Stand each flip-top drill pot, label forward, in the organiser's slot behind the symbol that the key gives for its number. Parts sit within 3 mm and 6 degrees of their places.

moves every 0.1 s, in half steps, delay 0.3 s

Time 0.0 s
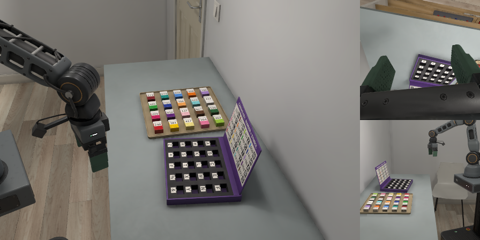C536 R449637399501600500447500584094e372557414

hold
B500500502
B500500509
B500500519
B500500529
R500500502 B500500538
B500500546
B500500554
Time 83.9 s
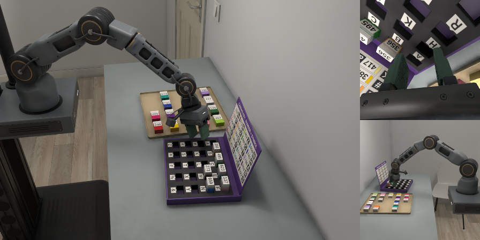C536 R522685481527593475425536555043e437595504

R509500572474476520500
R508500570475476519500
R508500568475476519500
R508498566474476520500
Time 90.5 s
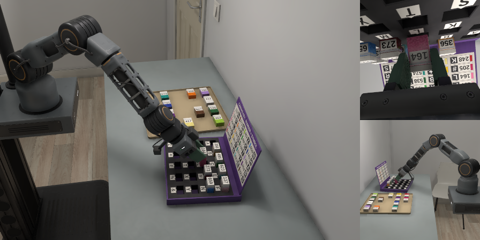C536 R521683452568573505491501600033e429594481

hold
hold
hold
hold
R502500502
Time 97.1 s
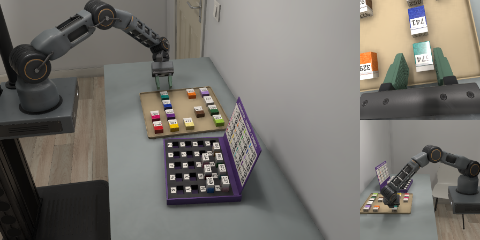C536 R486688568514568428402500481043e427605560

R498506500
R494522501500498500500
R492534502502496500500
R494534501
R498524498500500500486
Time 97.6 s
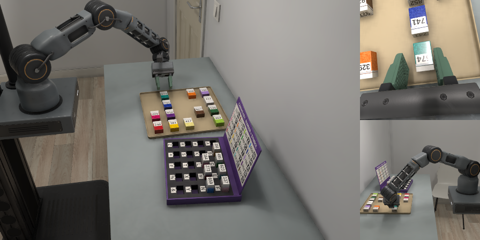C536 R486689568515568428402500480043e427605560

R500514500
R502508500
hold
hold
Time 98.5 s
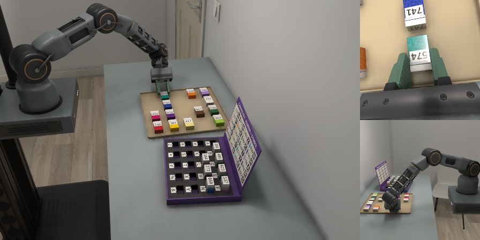C536 R486695568516568428402500479033e428609562

R506448458519518486500
R509450435525524483500
R511464414525526483500
R512476403525524483500
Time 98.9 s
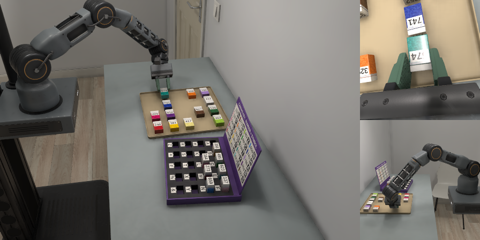C536 R486689566515573433401506485033e427603559

R513486397525524481500
R513486395526526480500
R513488395526526480500
R513490397525524481500
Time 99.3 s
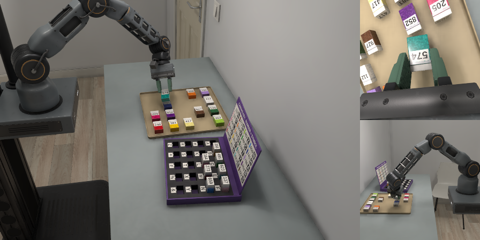C536 R488682547514582445402520505033e425588546

R513492397525524481500
R515492397525524481500
R515492397525524481500
R515492397525524481500
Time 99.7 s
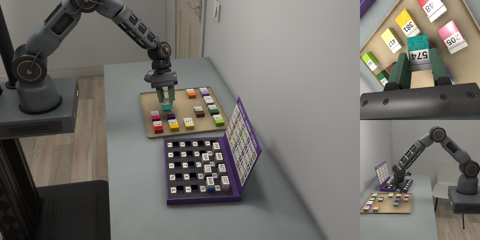C536 R491680525518589458409531527033e423579531

R515494397526524480500
R515494397526524480500
R515496397525526483500
R515496397525526483500
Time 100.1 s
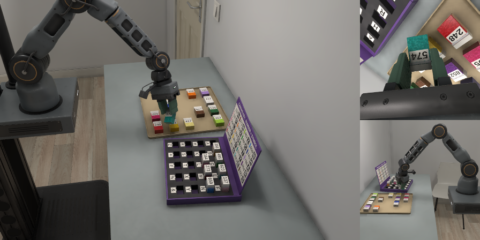C536 R494678503524593472420536549033e421574517

R517498396525524481500
R515498395525524481500
R515500395525524481500
R515502397526524480500
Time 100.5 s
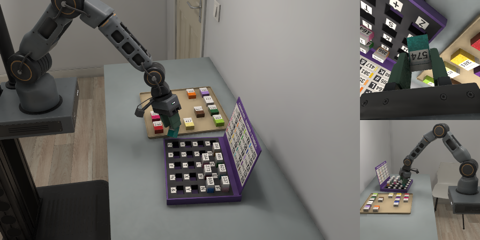C536 R498678482533593485436534569033e420574504

R517502396526526480500
R517502396526526480500
R517504396525524481500
R517504396524524479500
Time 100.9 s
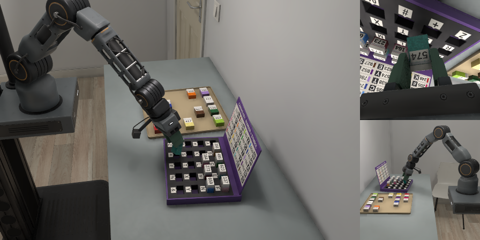C536 R501678459544590495454527584033e421578491

R518508400526526478500
R520512410526526480500
R523516434523522483500
R522516457519520484500
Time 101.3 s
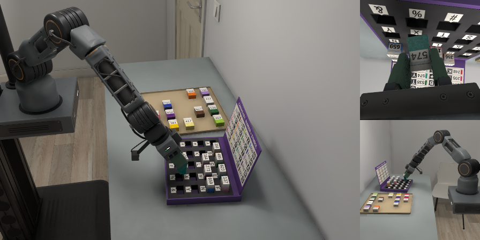C536 R505679437556583502473515595033e421587478

R516514480514514489500
R509508494507508494500
hold
R500500502
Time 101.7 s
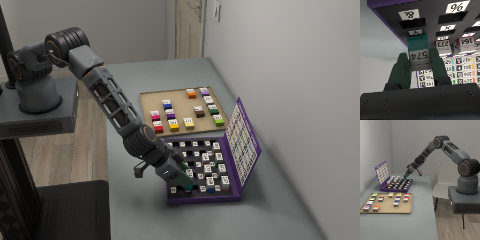C536 R509682425566575506490502599033e423598468

hold
R500500500
hold
hold
hold
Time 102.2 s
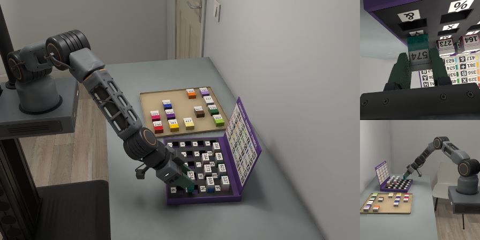C536 R510682424567574506491500600033e423599468

R502500502
R506502501
R511502502500500498500
R513502501
R513502501
R510502500
R508504500502500498500
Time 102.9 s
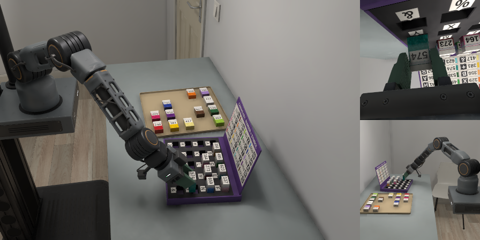C536 R512683425568573506491500600033e424600468

R506504501
R502508502
R500510500
R500512500
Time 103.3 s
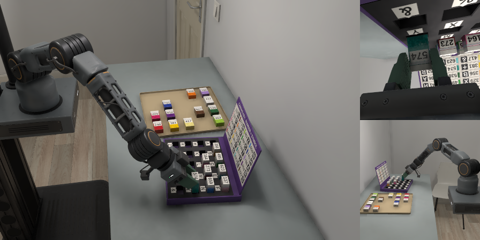C536 R514684425569573506491500600033e425602467

R500512500
R500512500
R500512500
R500512500
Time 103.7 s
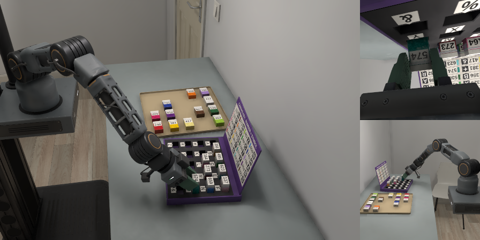C536 R514686425569572506491500600033e425604467

R500512500
R500512500
hold
hold
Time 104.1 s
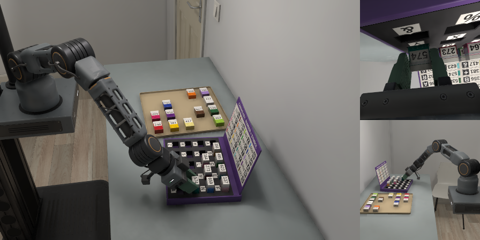C536 R514688425569572506491500600033e426605467

R498502500500500500510
hold
hold
hold
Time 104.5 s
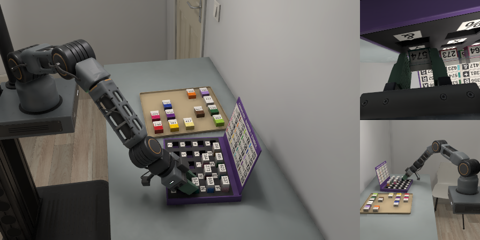C536 R514689425569572506491500600033e426606466

hold
R498496500
R494492499
R485484499498498502500
R475476499
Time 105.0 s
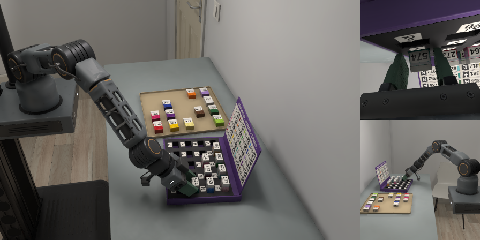C536 R514690425569572506491500600043e426606466

R474476512495492505500
R479484529489484508500
R493492555484478512500
R502498579481474514500
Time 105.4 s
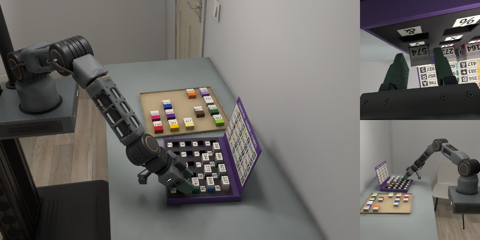C536 R511687425568573506491500600043e424602467

R506500599479472517500
R508502609479470517500
R507502611479470517500
R507502611479470517500
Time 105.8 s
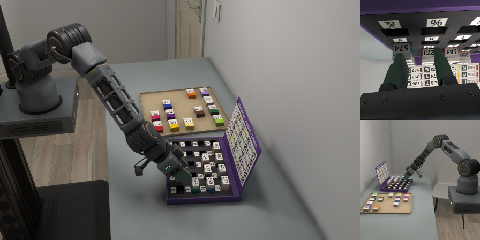C536 R508685435561579508476509597043e424595472

R507502611479470517500
R507502611479470517500
R507502611479468517500
R506502609479468517500
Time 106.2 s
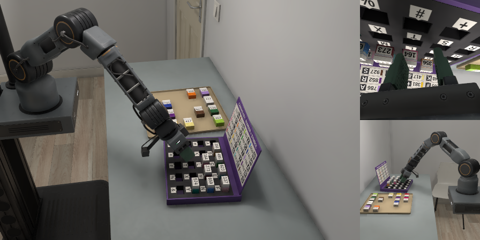C536 R510685458550586506454520587043e427588485

R506502609479470517500
R508502609479470517500
R508500609479470517500
R506502607477470517500
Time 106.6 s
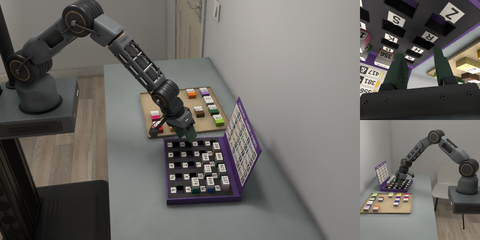C536 R511685481538592502434526570043e429585497

R508502609477470517500
R508502609479470517500
R508500609479470517500
R506500607479468517500
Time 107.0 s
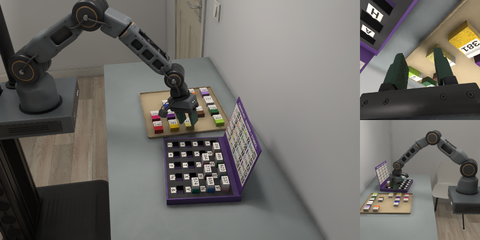C536 R513686504527596494417527550043e432586511

R508500609479468517500
R508502607479470517500
R508502607479470515500
R508500607479470515500
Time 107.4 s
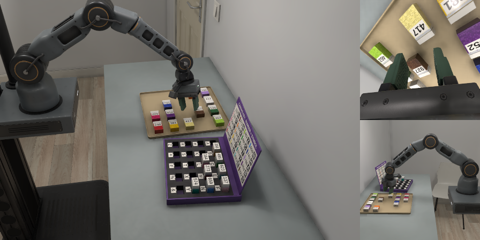C536 R514686527518597483406522526043e435591524

R510502604481470516500
R510506598481472516500
R508512578482474514500
R505516554486480511500
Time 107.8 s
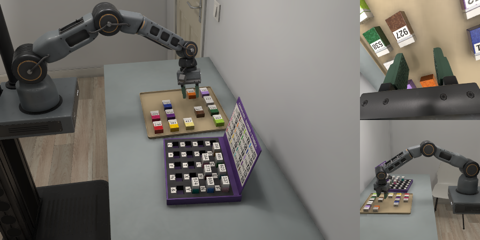C536 R516686550512595471401513502043e438603538

R502514528491486506500
R500512512495492503500
hold
R502502500
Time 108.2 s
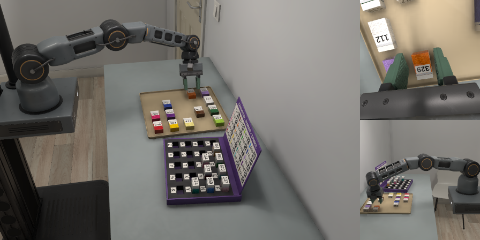C536 R517688567508591460402501483043e440623549

hold
hold
R502516498
R502532498
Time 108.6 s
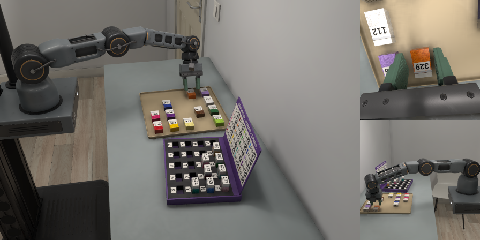C536 R517689568508591458402499479043e440628550

R502538498
R502530500502500498486
R500518500
R500506500
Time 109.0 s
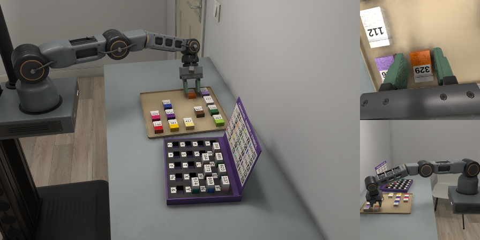C536 R517694568508591458402499479043e440630550

R500502500
hold
hold
hold
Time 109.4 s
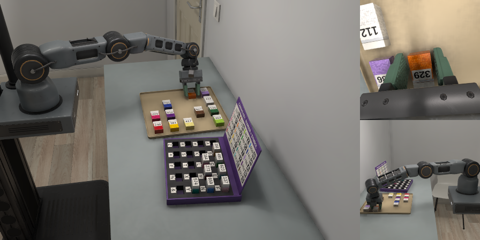C536 R517697568509591459402500479043e440632550

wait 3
R500496500
R500490498
R495486495
R490484490
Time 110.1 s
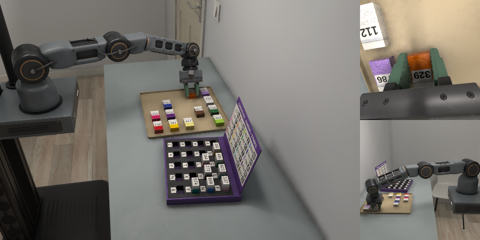C536 R517697568509591459402500479034e440632550

R477488480
R470498474498500502500
R470508474
R476514481
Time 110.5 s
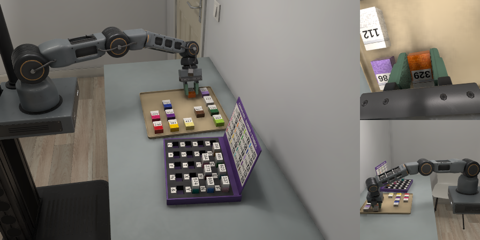C536 R516695567509591459402500479034e440626550

R485510489
R495506495500500500510
R500504498
hold
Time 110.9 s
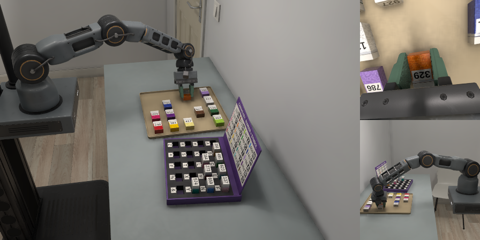C536 R511696562508591459402499479034e438615548

hold
hold
hold
hold
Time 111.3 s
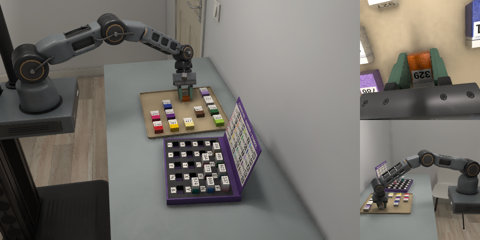C536 R510697561508591459402499479034e438614548

hold
hold
R500500502498500498500
R499498504493500497500
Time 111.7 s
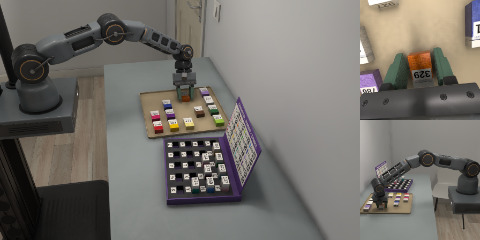C536 R510697561508591459402499479044e438614548

R498498509485500497500
R497496513476500495500
R496496519470500494500
R495494524468500492500
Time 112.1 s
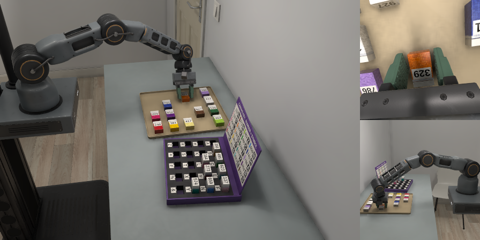C536 R510697562509589456402500479044e438615548

R496494521468500494500
R497494517471500496500
R498498511479500496500
R499500504489500496486
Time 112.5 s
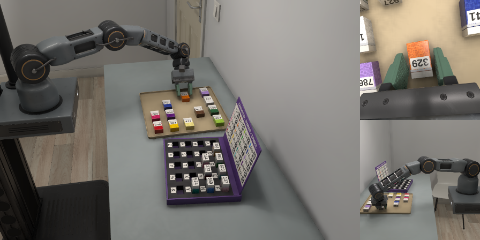C536 R509696566513577438402500479044e437623554

hold
R500502500
hold
hold
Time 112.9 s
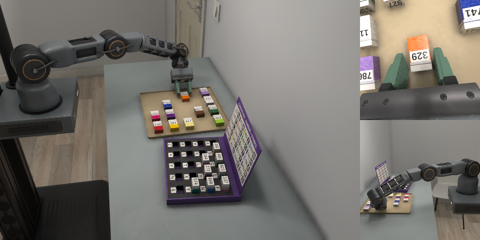C536 R509695568515568428402500479044e435634558

hold
hold
hold
hold
